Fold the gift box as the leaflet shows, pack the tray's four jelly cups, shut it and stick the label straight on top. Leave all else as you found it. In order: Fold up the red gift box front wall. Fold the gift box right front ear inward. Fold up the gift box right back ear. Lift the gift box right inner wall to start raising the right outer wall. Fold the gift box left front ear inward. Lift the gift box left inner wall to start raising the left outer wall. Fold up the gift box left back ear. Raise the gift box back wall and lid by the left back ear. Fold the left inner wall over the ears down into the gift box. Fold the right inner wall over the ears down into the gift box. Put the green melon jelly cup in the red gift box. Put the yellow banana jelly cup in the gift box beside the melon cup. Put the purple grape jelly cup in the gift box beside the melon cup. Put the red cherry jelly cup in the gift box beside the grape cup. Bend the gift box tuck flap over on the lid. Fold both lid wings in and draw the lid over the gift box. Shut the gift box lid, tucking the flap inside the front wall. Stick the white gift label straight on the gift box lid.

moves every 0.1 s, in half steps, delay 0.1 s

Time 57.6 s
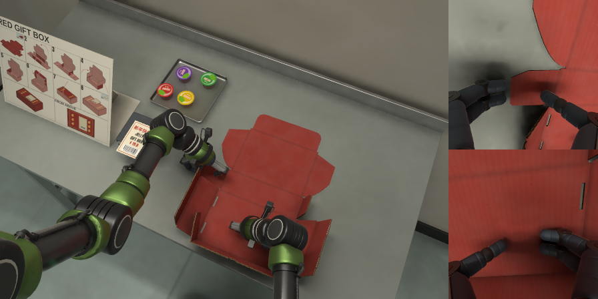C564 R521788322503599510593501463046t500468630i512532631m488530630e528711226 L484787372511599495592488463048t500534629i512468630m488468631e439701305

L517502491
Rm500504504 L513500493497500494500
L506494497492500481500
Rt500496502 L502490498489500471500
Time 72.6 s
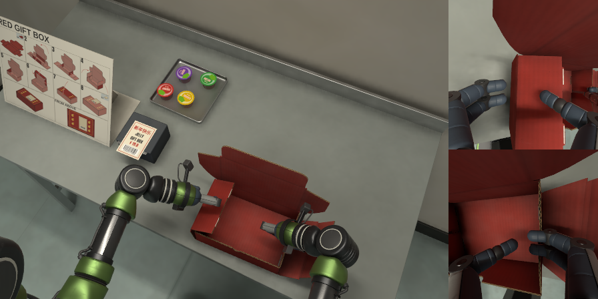C564 R537773320485596524591523467014t500484629i512515631m488515631e529711222 L489766344546584528585467459047t500533629i512468631m488469630e424711254

Ri500504503m500505504 L520522502525494514500
L516524503523494514500
L512524505523496512500
L506522505523496512500
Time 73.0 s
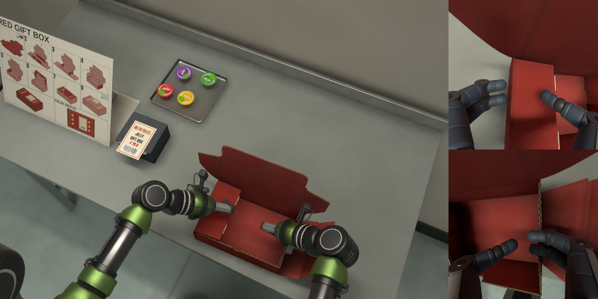C564 R537773320485596524591523467014t500484629i512514631m488515631e529711222 L494769344536582544589483458048t500533630i512468631m488469630e421710251

L504520504521496510500
L504520504521494510500
Ri500505502 L503528508525490508500
L501534508528488506500
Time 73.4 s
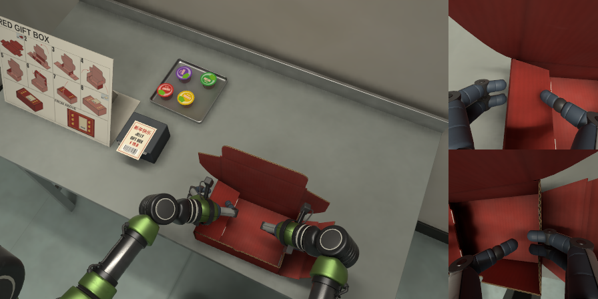C564 R537773319484596524591523467014t500484629i512514631m488515631e529711222 L494773345529578556591495459048t500533630i512468631m488469630e419710250

L501528506520492504500
Ri500504503 L500514504510496501500
hold
L500502500t500500499
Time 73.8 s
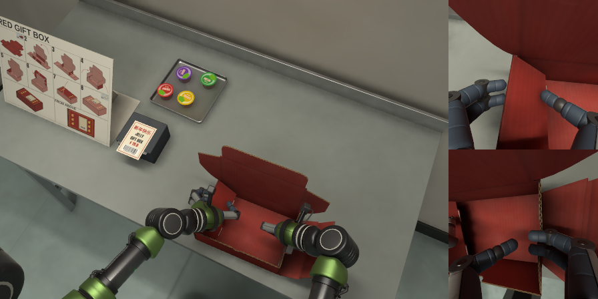C564 R537773319484596524591523467014t500484629i512515630m488514631e529711222 L495777347524571566593502464048t500534630i512468631m488469630e417710250

Rm500507504 Lt500499499
L500504500t500499500i500504500m500504501
L500512504498502498500i500505499m500505500
R496512496 L497520506498504496500m500505500
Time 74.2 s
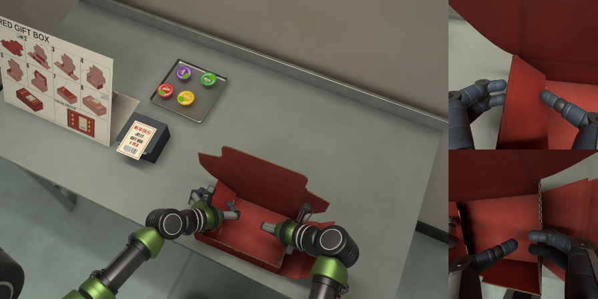C564 R537773319484596524591523467014t500484629i512515631m488514630e529711222 L495777347524571567593502464047t500534629i512469631m488470631e417710250

L495522508i500505500m500505500
R496510496 L493516505i500505500m500505500
L491510505500502500500i500505500m500505500
Ri500503502 L491506505i500505500m500505500
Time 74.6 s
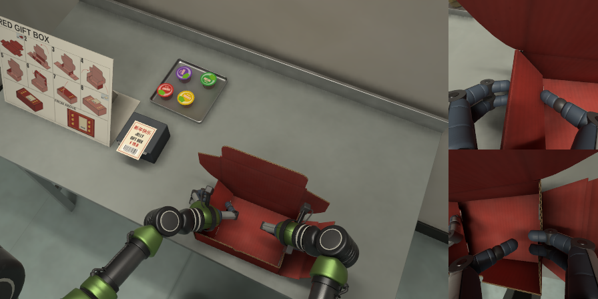C564 R537773319484596524591523467015t500484629i512516631m488515631e529711222 L494781348527571566593500462040t500533630i512475631m488476631e418710251

Rm500506504 L492502503i500505500m500505500
Ri500502502 L492500503i500505500m500505500
L492500503i500505500m500505500
L492500503i500505500m500505500
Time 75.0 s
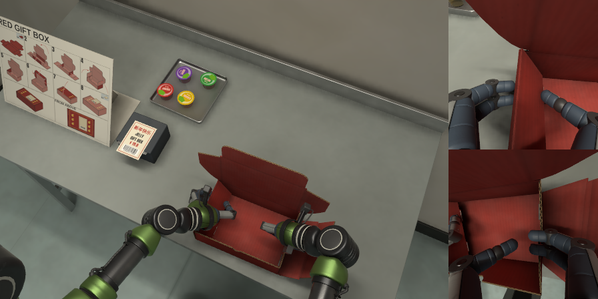C564 R537773319484596524591523467015t500484629i512516631m488515631e529711222 L492781349527571565592500462035t500534630i512481630m488482631e419710251

Li500505500m500505500
L496500502i500505500m500505500
Ri500502501 L496500502i500501500m500501500
Rm500505504 Lt500488496i500506497m500506497
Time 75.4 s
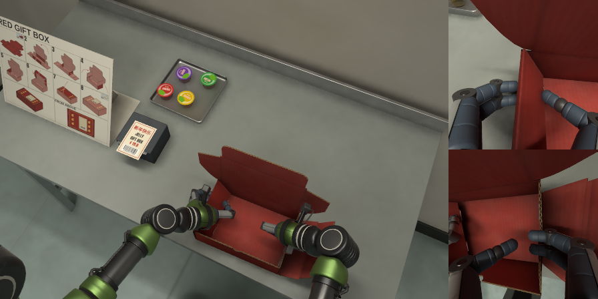C564 R537773319484596524591523467014t500484629i512515631m488515631e529711222 L492781349527571565592500462032t500535630i512486631m488486631e419710250

L498498502t500478489i500512492m500512492
Lt500472484i500516489m500517488
Ri500502501 Lt500481490m500516490
Lt500483491i500518490m500519489
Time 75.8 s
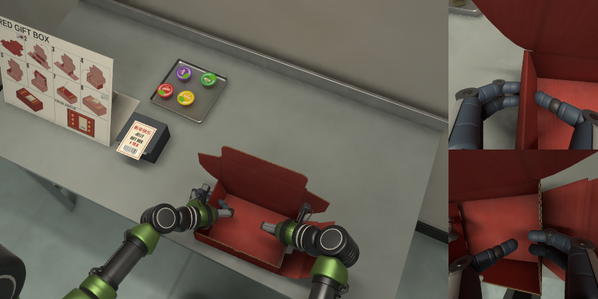C564 R537773319484596523591523467014t500484629i512515631m488515631e529711222 L491781349526571565593500462016t500523625i512489628m488489629e419710251

Li500518491
Lt500486494i500515492m500516491
Lt500489496i500512494m500513493
R498510496i500501501
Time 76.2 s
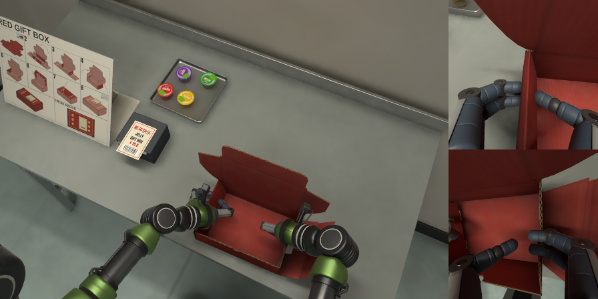C564 R537773319484596523591523467014t500484629i512515631m488515631e529711222 L491781349526571565593501463015t500523626i512491629m488491630e419710251

Lm500513492
hold
Lt500487494i500513492m500514491
Lt500485492i500514491m500516490
Lt500483490i500516489m500517488
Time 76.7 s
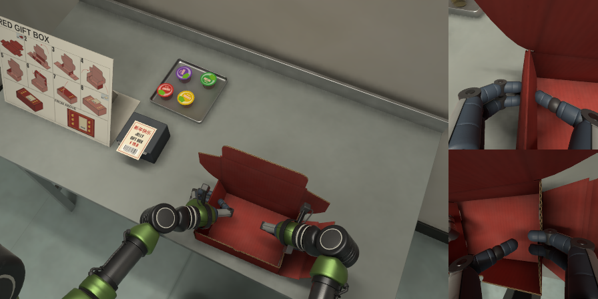C564 R537773319484596523591523467014t500484629i512515631m488515631e529711222 L491781349526571565593500462015t500523627i512491630m488491630e419710250

Lt500482490i500517489m500518488
Rm500506504 Lt500481489i500518488m500520487
L502496496
Lt500481490
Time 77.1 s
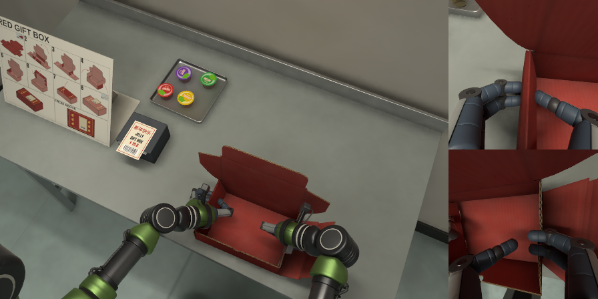C564 R537773319484596523591523467014t500484629i512515631m488515631e529711222 L491781350526571565593501462014t500523627i512491629m488491630e419710251

hold
L502498496
hold
hold
Rm500507503 L502504496t500485492i500515490m500516489
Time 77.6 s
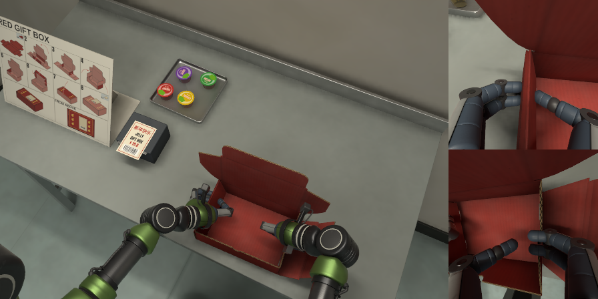C564 R537773319484596523591523467014t500484629i512515631m488515631e529711222 L491781350526571565593501462014t500522627i512492630m488491630e419710251

L502510496t500489495i500513492m500514491
L502514496502500496500t500492498i500510494m500512493
Rm500506504 L502520496t500494499i500509495m500511494
L502526496t500495499m500510494
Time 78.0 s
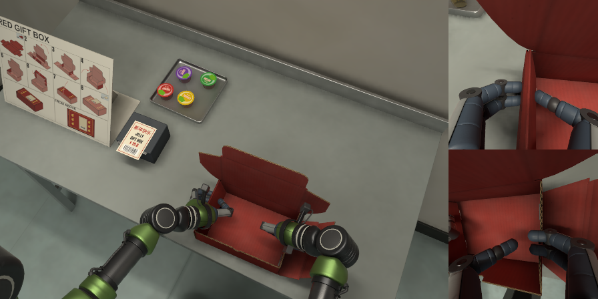C564 R537773319484596524591523467015t500484629i512515631m488516630e529711222 L491781350527570566593500462014t500523628i512492630m488491630e419710251

Rm500505504 L502530496504502500500t500493496i500507497m500508496
L502532496507502507500t500493497i500506498m500507497
L502532496511502515500t500494498
L503532494514502519500t500495499
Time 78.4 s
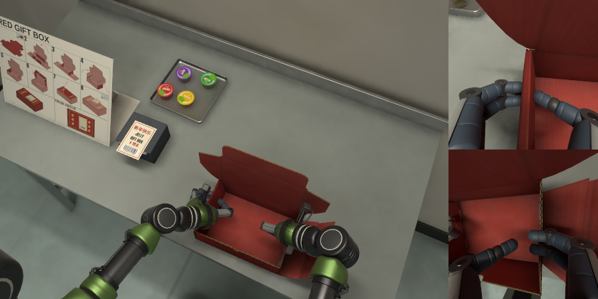C564 R537773319484596524592523467015t500484629i512515631m488516631e529711222 L491782350524571566593503462013t500522627i512492629m488492630e419710251

Rm500504504 L505532494516502520500t500497499i500505498m500506498
L505530494518502520500m500505498
L507530495518502520500m500504498
Ri500500499 L506526497517502514500
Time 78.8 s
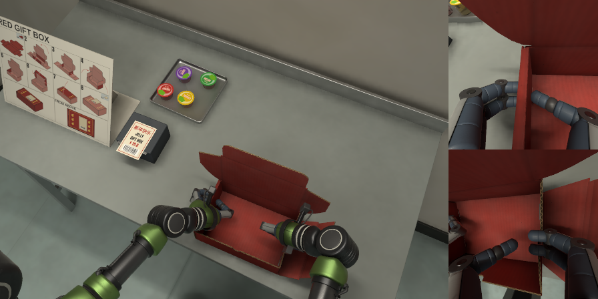C564 R536773319484596524592523467014t500484629i512515631m488515631e529711222 L490783350515572568591518462009t500519626i512492629m488494629e419711253

Ri500501500
Ri500501500
Ri500501501
Rm500506503
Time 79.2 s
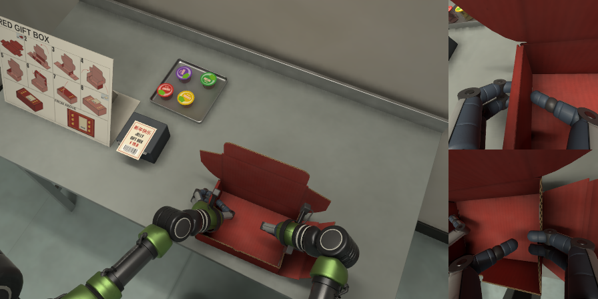C564 R537773319484596524591523467014t500484629i512515630m488514631e529711222 L491783350510570571590524463010t500519626i512490630m488493629e419711254

L504520496508502497500
hold
hold
Ri500501502 L503510494501504486500t500498499i500508497m500506498
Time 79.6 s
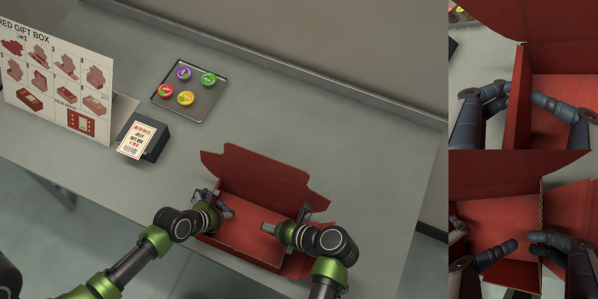C564 R537773319484596524591523467014t500484629i512514630m488515631e529711222 L491783350510570571590524464010t500519626i512490630m488493629e419711254

L503500494494504473500t500491494i500514493m500511494
Ri500502502 L502492496491502463500t500485490i500518489m500516490
L502484496491504461500m500517489
L502484496495506471500t500490495i500521487m500521486
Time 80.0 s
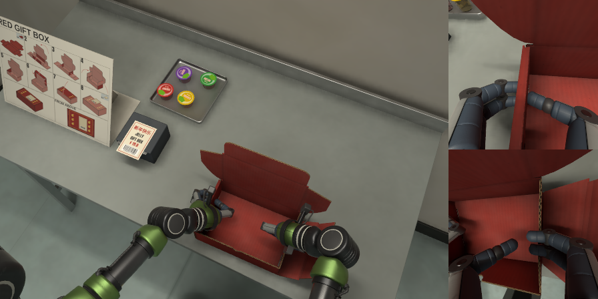C564 R537773319484596523591523467013t500484629i512513630m488515631e529712222 L491783349518572567593510465003t500512622i512492630m488492630e419711252

Ri500504502 Lt500490495i500521486m500522484
Ri500504503 Lt500489494m500523484
Ri500504503 Lt500487492i500519486
Ri500504503 L502498496505504494500
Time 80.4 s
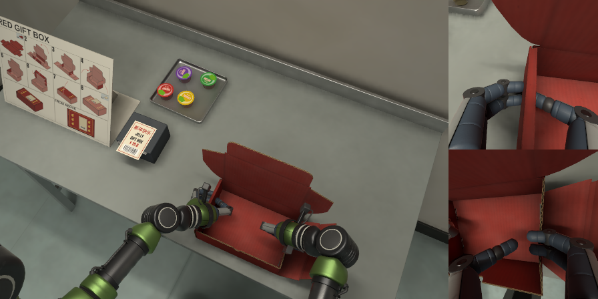C564 R536773319484596523591523467014t500484629i512514630m488516631e529712221 L491781350524572565593502463003t500514625i512494631m488494631e419710251

Ri500505503
hold
Rm500504503
hold
hold
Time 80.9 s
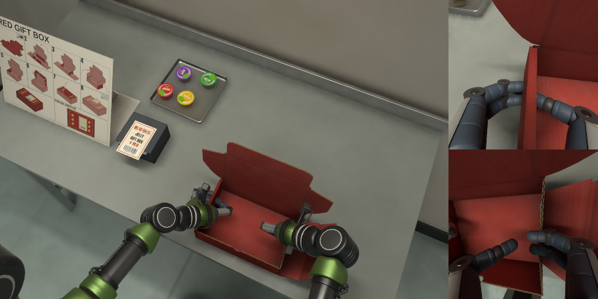C564 R536773319484596524591523467014t500484629i512514630m488516631e529711221 L491781350526572565593501462003t500514625i512494632m488494631e419710251

L502502496t500490495i500517488m500519486
Ri500505504 L502508496t500493498i500514490m500516488
L502514496504500496500t500496499i500512491m500514489
Ri500506504m500503503 L504516496t500498500i500510492m500513490
L504518496504500496500t500499501i500509493m500512492
